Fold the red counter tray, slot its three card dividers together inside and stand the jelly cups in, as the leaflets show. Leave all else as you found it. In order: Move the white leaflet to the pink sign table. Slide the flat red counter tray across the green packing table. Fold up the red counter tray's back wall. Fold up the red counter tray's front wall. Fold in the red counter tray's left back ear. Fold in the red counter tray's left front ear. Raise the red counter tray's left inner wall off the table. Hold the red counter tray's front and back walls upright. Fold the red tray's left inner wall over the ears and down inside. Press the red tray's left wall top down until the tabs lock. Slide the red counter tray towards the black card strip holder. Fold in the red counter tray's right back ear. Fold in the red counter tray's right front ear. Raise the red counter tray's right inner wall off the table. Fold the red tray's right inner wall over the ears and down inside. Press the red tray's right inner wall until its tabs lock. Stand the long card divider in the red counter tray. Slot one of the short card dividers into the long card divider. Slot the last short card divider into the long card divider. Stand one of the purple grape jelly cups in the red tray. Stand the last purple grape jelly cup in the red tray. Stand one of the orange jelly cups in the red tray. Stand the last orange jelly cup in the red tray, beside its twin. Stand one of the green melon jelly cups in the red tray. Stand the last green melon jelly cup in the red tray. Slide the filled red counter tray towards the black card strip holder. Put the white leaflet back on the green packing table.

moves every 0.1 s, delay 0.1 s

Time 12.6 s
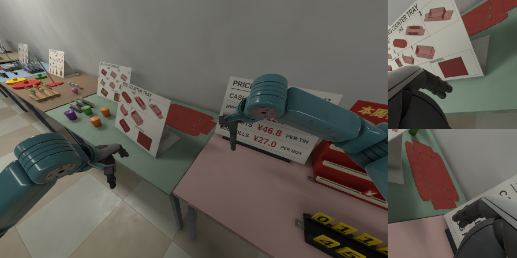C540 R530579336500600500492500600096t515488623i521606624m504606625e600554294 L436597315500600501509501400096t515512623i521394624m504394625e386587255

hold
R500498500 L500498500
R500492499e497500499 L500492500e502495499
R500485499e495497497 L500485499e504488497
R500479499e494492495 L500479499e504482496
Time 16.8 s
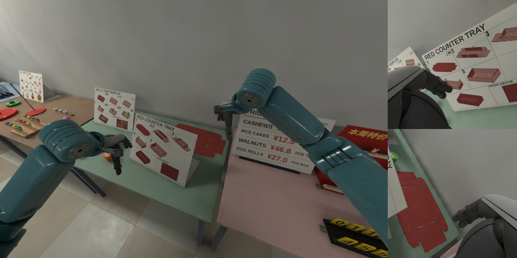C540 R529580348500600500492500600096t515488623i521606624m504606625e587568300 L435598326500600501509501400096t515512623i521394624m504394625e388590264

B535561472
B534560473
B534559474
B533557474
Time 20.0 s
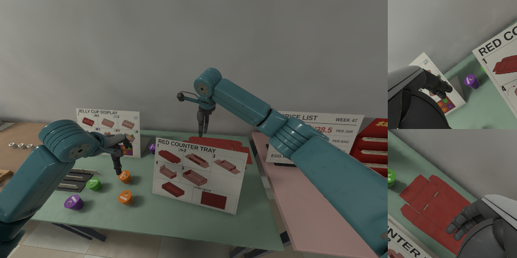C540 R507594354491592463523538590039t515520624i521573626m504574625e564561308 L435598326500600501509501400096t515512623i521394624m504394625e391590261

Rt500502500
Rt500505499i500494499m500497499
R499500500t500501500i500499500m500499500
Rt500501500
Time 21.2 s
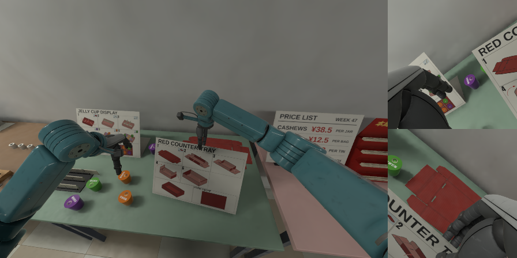C540 R507608348491593464522538590014t515531624i521560625m504560625e567570305 L435598326500600501509501400096t515512623i521394624m504394625e391590261

Rt500504500i500495500m500495500
Rt500504500i500499500m500495500
Rt500504500i500501500m500495500
Rt499504500m500499500
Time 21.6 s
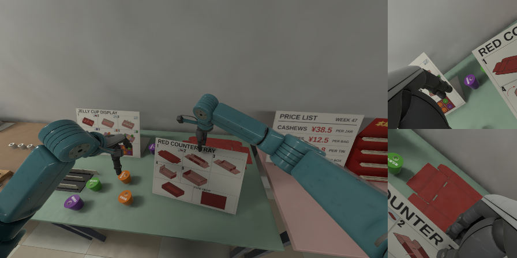C540 R507609348491593464522537590005t516536624i521556626m504555626e567570305 L435598326500600501509501400096t515512623i521394624m504394625e391590261

Rt499504500
Rt500504500m500501499
Rt501505498i500495498m500496498
Rt502516493i499487495m500492496
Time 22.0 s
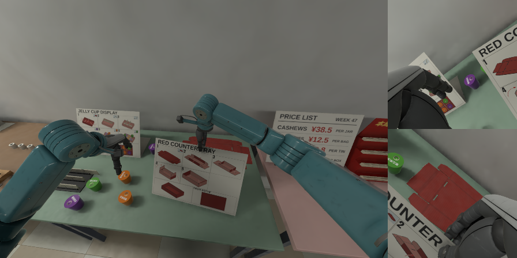C540 R507609348491593464522538590001t515539624i521556625m504555625e567570305 L435598326500600501509501400096t515512623i521394624m504394625e391590261

Rt503526487i499482492m501489495
R500500501499500500500t503527486i499483492m501489494
R501498501493500502500m501489495
R500495502486500503500
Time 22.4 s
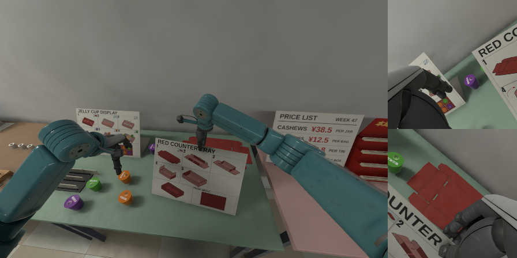C540 R507609348490591460522541588000t517541623i526552624m505553625e566570305 L435598326500600501509501400096t515512623i521394624m504394625e391590261

R500490503485500504500e490486506
R500484502488499503500e493481507
R501475501493500502500e498477507
R501468500497500501500e500477506
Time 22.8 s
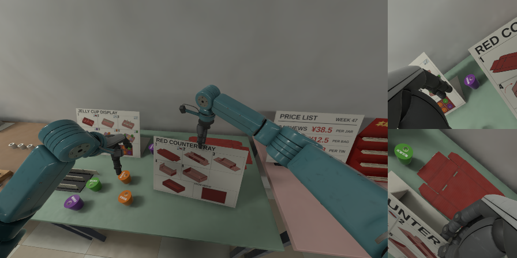C540 R507603348487582445520557580000t517539624i526551624m506552625e563563308 L435598326500600501509501400096t515512623i521394624m504394625e391590261

R502466500t503529486e504475505
R505468500e507473505
R512472500e513475503
R519477499e520479500
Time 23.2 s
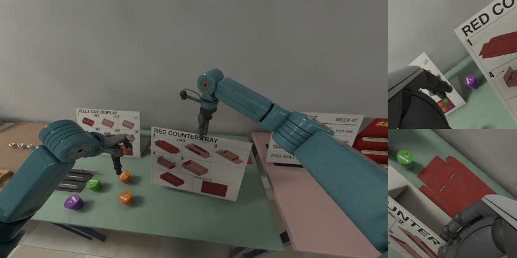C540 R509590348486582445519557580000t517539624i526550623m506552625e567552309 L435598326500600501509501400096t515512623i521394624m504394625e391590261

R529484497500499500500e530482497
R538490496e537485494
R545495496499498500500e542491489
R549497496e539497488
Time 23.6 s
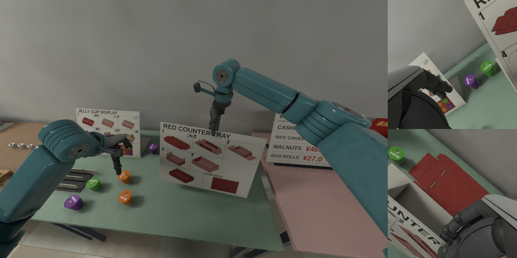C540 R524585346487582445518557580000t517539624i526550623m506552625e581546307 L435598326500600501509501400096t515512623i521394624m504394625e391590261

R550498496499499500500e539500485
R550498495499499500500
R550498495499498500500
R550498495
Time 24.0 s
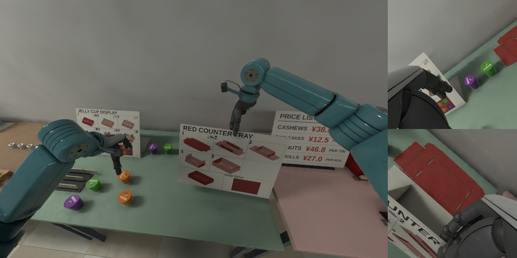C540 R545584344489582444517557580000t517539624i526550623m506552625e597547300 L435598326500600501509501400096t515512623i521394624m504394625e391590261

R550497496500499500500t504530485i494486493
R549498496500498500500
R549498495
R550498495499499500500i501487494
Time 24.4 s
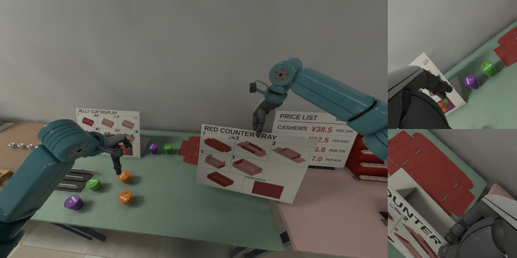C540 R563584342489582444515557581000t516539624i518552624m505551625e606547293 L435598326500600501509501400096t515512623i521394624m504394625e391590261

R550498495499499500500
R550498495500498500500e520495479
R549498496t500529485i497484492m499494496e518495479
R549497496500499500500e515496481
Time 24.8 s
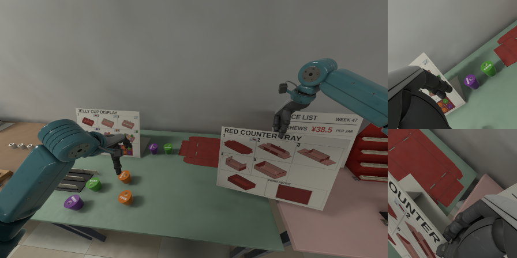C540 R587583340490582444513557581000t519539624i525552624m505551624e617546282 L435598326500600501509501400096t515512623i521394624m504394625e391590261

R549498496499499500500e512496484
R550498495499498500500t499529486i492486493m501491495
R550498495m502489494
R550498495500499499500t501530485
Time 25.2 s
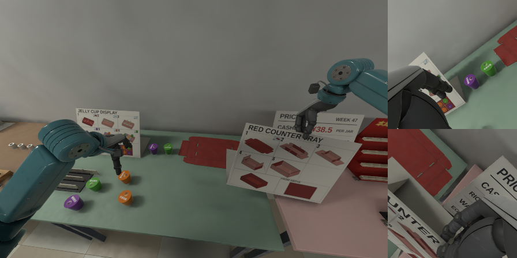C540 R608583337491582443511558581000t517539624i521552624m505552624e622544276 L435598326500600501509501400096t515512623i521394624m504394625e391590261

R549498495500498499500i499486493m500491495
R549498495i500486494m499492497
R547499496500499500500
R544501496500499500500t500529485i497484492
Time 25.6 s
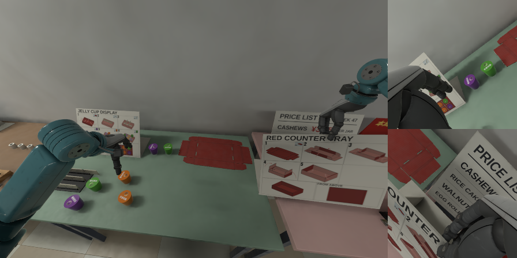C540 R629582335492582443510557581000t517540624i521552624m505551625e623543274 L435598326500600501509501400096t515512623i521394624m504394625e391590261

R535507497
R525513498500499499500t502528486i501486493m500491495
R513520499
R505524499
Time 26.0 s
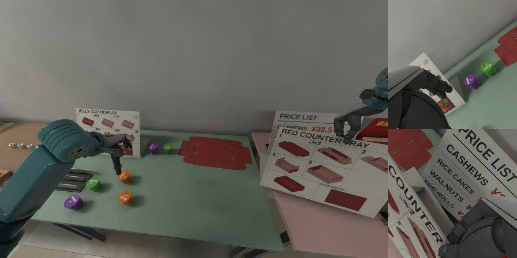C540 R640588334493582443509557582000t517540624i519553624m504551624e623544274 L435598326500600501509501400096t515512623i521394624m504394625e391590261

R501523499504500499500
R500518499510500499500
R501511497515500498500t500528486i500485493
R500507496516500498500
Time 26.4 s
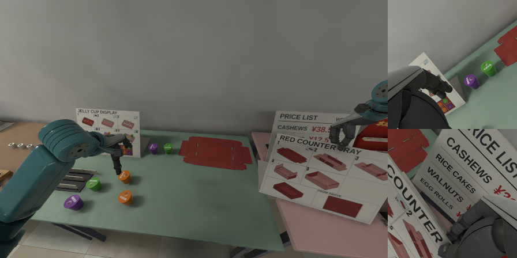C540 R641596334495588454510547588000t517541623i519553624m504551625e627547265 L435598326500600501509501400096t515512623i521394624m504394625e391590261

R499503497511500500500
hold
R499501501501500500500t501526487i503483493m501490494
hold
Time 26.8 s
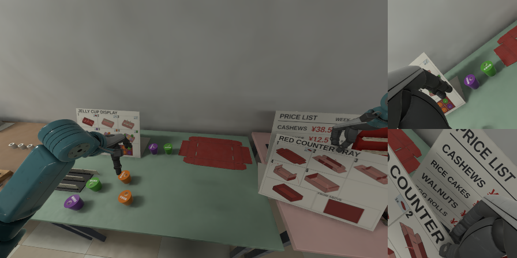C540 R641597334496593463510538592000t516541623i518554624m505551625e630546259 L435598326500600501509501400096t515512623i521394624m504394625e391590261

hold
Rt499514494i499491496m499495497
R500500500t499500500i498499499m499500500
R500499500500500500500t499499500i498501500m500501500
R500497501t499499500i499501500m500502500
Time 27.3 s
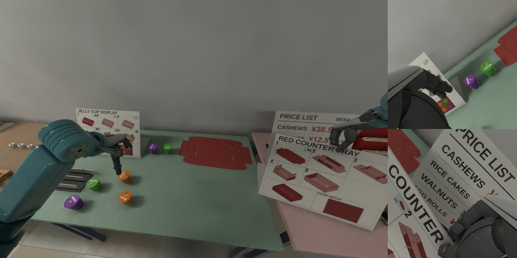C540 R640597334496593463510538592000t517539624i519555625m505553625e630546259 L435598326500600501509501400096t515512623i521394624m504394625e391590261

R501488505t499499500i499502500m500502500
R501478509t499498500i499502500m500502500
R500473511t499491500i500509500m500510500
R500473511t499485500i501515499m500515500
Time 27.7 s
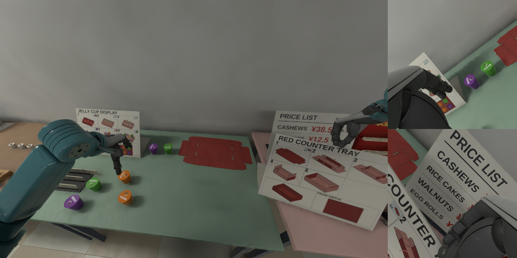C540 R641589337496593463510537592007t516536624i518560625m505557625e628545263 L435598326500600501509501400096t515512623i521394624m504394625e391590261

R501473510t499488501i501511500m499510500
R502475509t500492501m499507500
R501484506i502501501
hold
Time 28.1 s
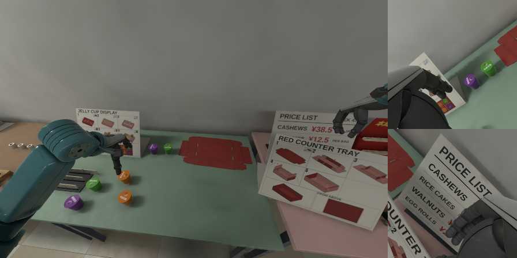C540 R641579340496593463510537592031t515524625i520571625m504569625e626543269 L435598326500600501509501400096t515512623i521394624m504394625e391590261

Rm500501500
hold
hold
R479505507 L499500511500497500500
R458511513 L498499519500494500500
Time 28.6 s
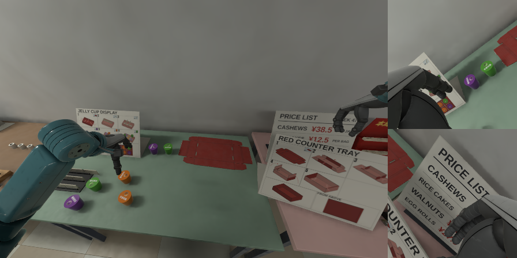C540 R638580342496593463510537592032t515523625i521571626m504570625e625544270 L434598328500600501510501401096t515512623i521394624m504394625e392590262

R447514516500501500500 L499499516
R447513515e495504508
R448512514e493502511 L500500500
R448512514
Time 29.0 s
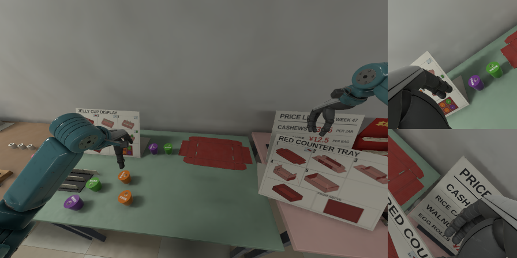C540 R619585347496593463511537592032t515523625i521571626m504570625e624546272 L434597332500600501514501401096t515512623i521394624m504394625e394589265

R448513514
R448513515500501501500
R449513515
R449513514500501500500
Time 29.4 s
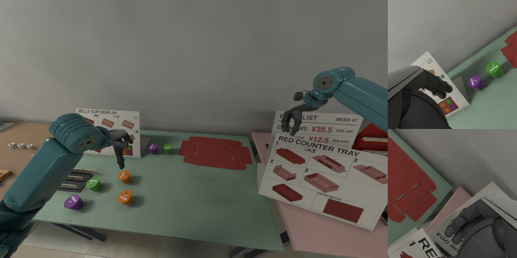C540 R597590354495593463512537592032t515523625i521571626m504570625e619548279 L434597332500600501514501401096t515512623i521394624m504394625e394589265

R448513514
R448513515
R448513515
R449513514500501500500
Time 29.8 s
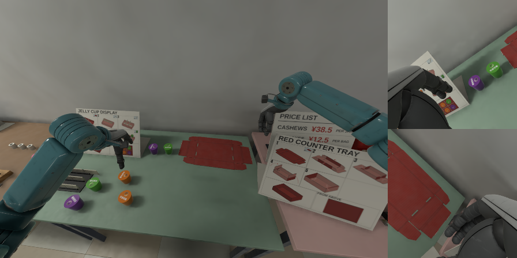C540 R573597361495593463513538592032t515523625i521571626m504570625e606553292 L434597332500600501514501401096t515512623i521394624m504394625e394589265

R448512514e468503522
R448513515
R448512515501501500500
R452512513
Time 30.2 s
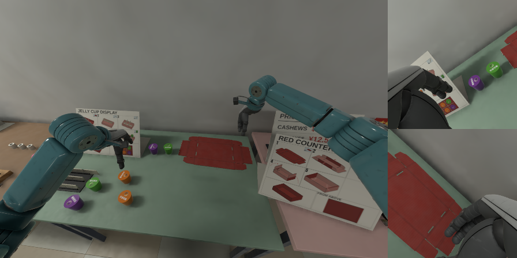C540 R551602367495593462514538592032t515523625i521571626m504570625e591554302 L434597332500600501514501401096t515512623i521394624m504394625e394589265

R470508508
R489503503
hold
hold
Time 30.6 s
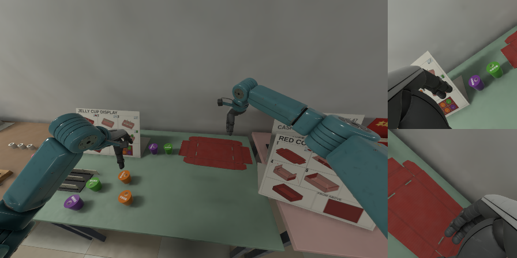C540 R543604369495593463514537592032t515523625i521571626m504570625e584555305 L434597332500600501514501401096t515512623i521394624m504394625e393589265

hold
B501498495
B505493481
B509487464
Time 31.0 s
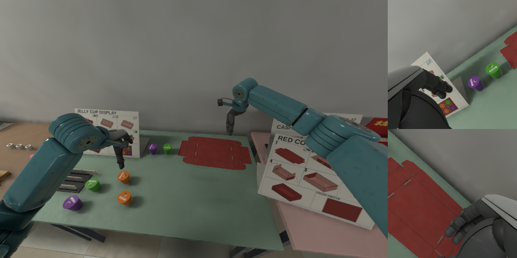C540 R544603369495593463514537592032t515523625i521571626m504570625e586555305 L434597332500600501514501401096t515512623i521394624m504394625e394589265

B511482452
B511481451
B509485460
B505492478
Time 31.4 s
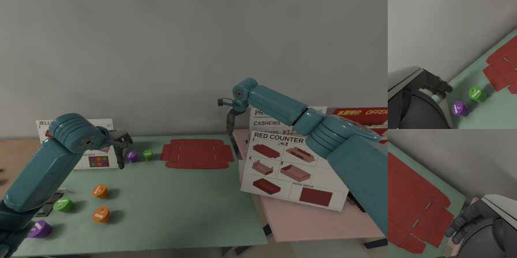C540 R543604369494593463514537592032t515523625i521571626m504570625e582555305 L434597332500600501514501401096t515512623i521394624m504394625e391589262

R497499499500500500500
hold
hold
hold
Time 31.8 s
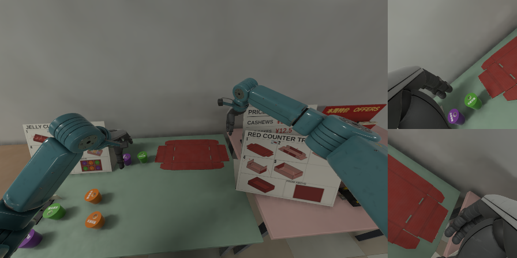C540 R544604369494593463514537592032t515523625i521571626m504570625e585555305 L434597332500600501514501401096t515512623i521394624m504394625e394589265

hold
hold
hold
R500501500 L500501500
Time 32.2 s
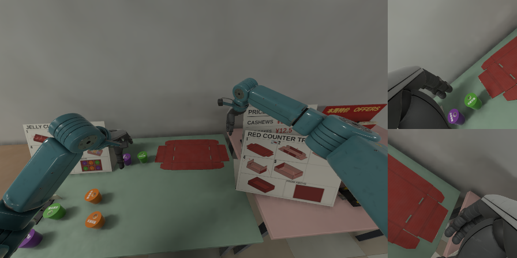C540 R544604369494593463514537592032t515523625i521571626m504570625e585555305 L434597332500600501514501401096t515512623i521394624m504394625e394589265

R500506500e498512500 L500505500e502507500
R500513500e497526501 L500513500e504517501
R500521500e497535501 L500521501e504525502
R500527501e497538501 L500526501e504528501
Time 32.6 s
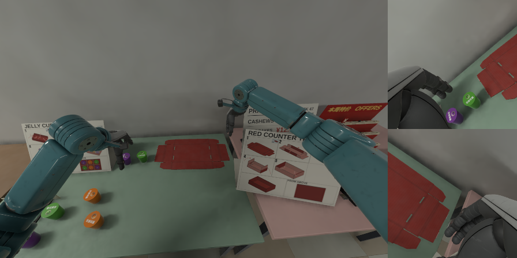C540 R544604368494593463514537592032t515523625i521571626m504570625e584560304 L434598331500600501514501401096t515512623i521394624m504394625e395591264

R500528501e497537501 L500527500e503528500
R500525500e497535501 L500525500e503527501
R500521500e498531502 L500521500e502525503
R500520500e498530502 L500520500e502524504
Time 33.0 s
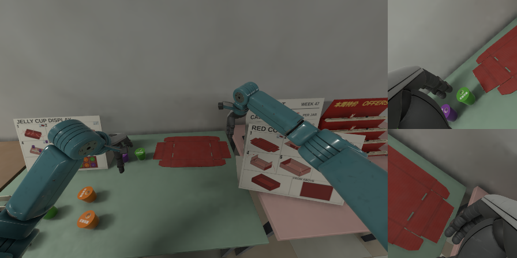C540 R544606366494593463514537592032t515523625i521571626m504570625e583565302 L435600329500600501514501401096t515512623i521394624m504394625e396594262

R500520500e498530503 L500520500e502524504
R500521499e498532502 L500521500e503526503
R500518499e497531503 L500519500e503525505
R500513499e497528503 L500512500e504522508
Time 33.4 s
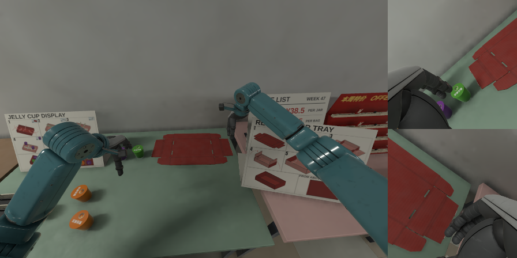C540 R544605363494593463514537592032t515523625i521571626m504570625e583570300 L435599326500600501514501401096t515512623i521394624m504394625e397595260

R500504500e496517502 L500504500e504513506
Re496506501
hold
hold
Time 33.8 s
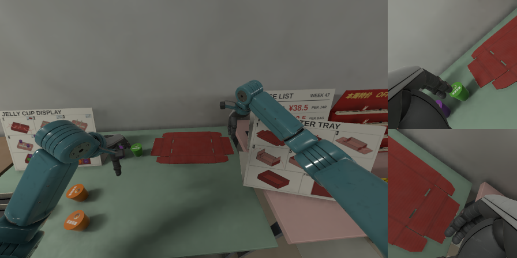C540 R544603362494593463514537592032t515523625i521571626m504570625e582571300 L435597325500600501514501401096t515512623i521394624m504394625e398595261

hold
L500501500
Rt506503500i500505500m500502500
Rt530516497i502526499m500514504
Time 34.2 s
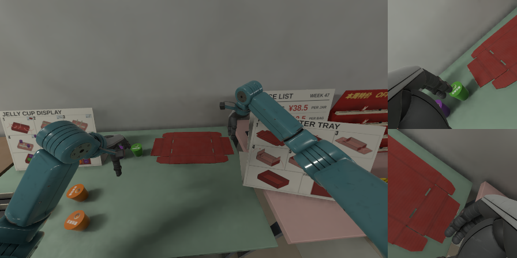C540 R544603362494593463514537592032t517524625i521572626m504571625e582571299 L435597325500600501514501401096t515512623i521394624m504394625e398595261

Rt548536484i504549490m500536503
Rt544554467i505557478m500567486
Rt516560457i504544474m500564474
Rt490548464i502522482m501541476
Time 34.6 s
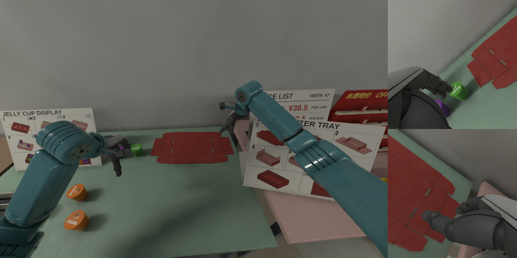C540 R544603362494593463514537592043t572577594i526633607m504636617e582571299 L435597325500600501514501401096t515512623i521394624m504394625e398595261

Rt488525481i501507493m501511492
Rt492508495i500500501m500497503
Rt496496506i501493508m500470518
Rt492488514i502480516m500417510
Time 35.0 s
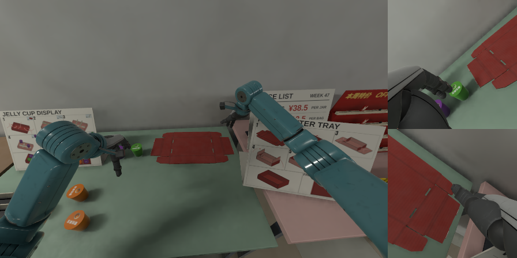C540 R544603362494593463514537592023t558601578i527639603m504639614e582571299 L435597325500600501514501401096t515512623i521394624m504394625e398595261

Rt484482516i502476517m501399468
Rt476482511i502484510m501429442
Rt482490505i501489505
Rt491494502i500492503m500498481
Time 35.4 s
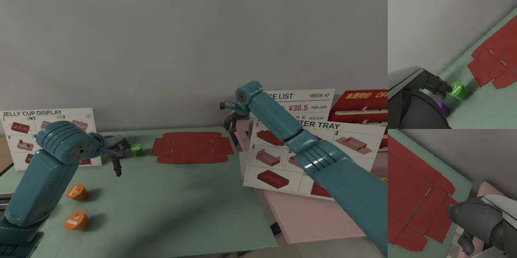C540 R544603362494593463514537592000t537583594i529616619m505539577e582571299 L435597325500600501514501401096t515512623i521394624m504394625e398595261

Rt499497500m500500493
Rt500498500m500501495
Lm500502500
Li498500500m500519499
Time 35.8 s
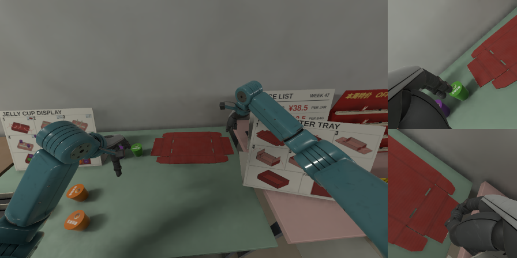C540 R544603362494593463514537592000t533579594i529610621m505540564e582571299 L435597325500600501514501401096t515512623i521394624m504394625e398595261

Rt500499500 Li496500500m500544485
Li495500500m501554462
Lm502540457
Li498500500m502517470
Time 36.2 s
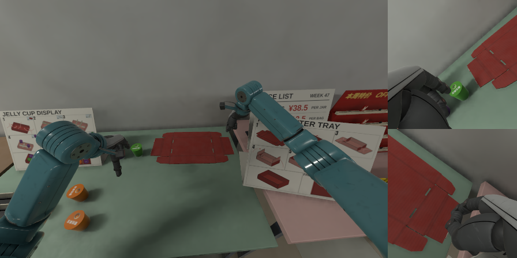C540 R544603362494593463514537592000t533578594i529610621m505540564e582571299 L435597325500600501514501401073t515512623i516395624m505452591e398595261

Lm501504488
Lm500501494
Li500501500m500500495
R493505502503503499500 Lt500494501i500506501
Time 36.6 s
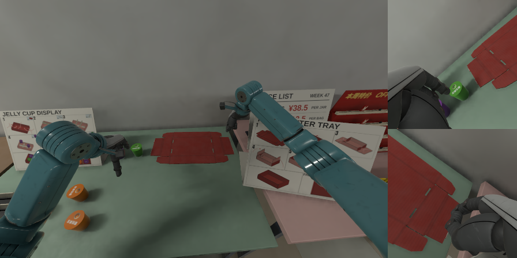C540 R544603362494593463514537592000t533578594i529610621m505540564e582571299 L435597325500600501514501401071t515512623i516395624m506457576e398595261

R481513506507509498500 Lt500489501i500511501
R472519509511512498500 Lt500488501i500514498
R470521510512513497500 Lt500490499i500514492
R471521509512511497500 Lt500490493i500513484
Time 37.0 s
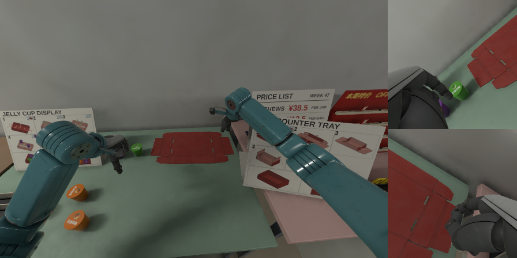C540 R534610366493597476529525592000t533578594i529610621m505540564e576576299 L435597325500600501514501401049t515499624i516413622m506456574e398595261

R472520508512508498500 Lt500488486i501511486
R474520508511500498500 Lt500489484i500503492
R475519508510491498500 Lt500495491i500502497
R476517508509485498500 Li500499500
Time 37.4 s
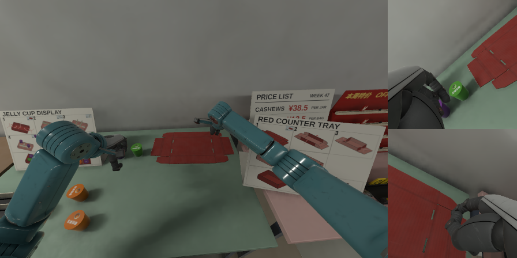C540 R523619370496600492531509595000t533578594i529610621m505540564e568580298 L435597325500600501514501401031t516485609i516422608m506456574e398595261

R477517507509484498500 Lt500496500i501505499m500500499
R479517507509484498500 Lt500498498i500501500m500500501
R480518506509484498500 Lt500495498i500504499m500500499
R483521505507486499500 Lt501491497i501507498m500500497
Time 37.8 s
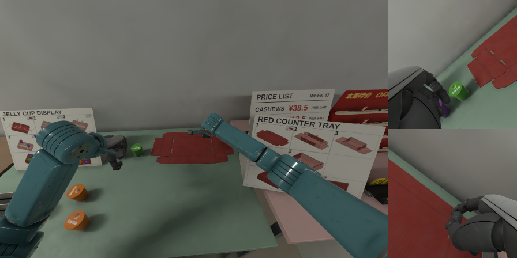C540 R514626374500600504508496600000t533578594i529610621m505540564e566583297 L435597325500600501514501401026t516482607i516425608m506456574e398595261

R487525504505491500500 Lt500501499i500499500m500500501
R492528503503496500500 Lt500503500m500500501
R497532501e494507496 Lm500500502
R499525500 Lt500502500
